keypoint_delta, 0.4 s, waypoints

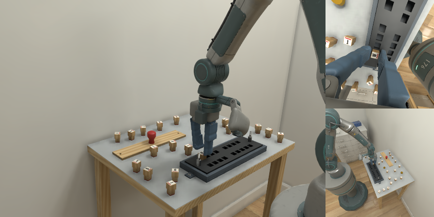R 145 439 853, 1 100 -2, 65 -2 -76, 24. Camera 494, 1 34 94, 100 -2 0

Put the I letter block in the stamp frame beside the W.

R469466456513500513481500485
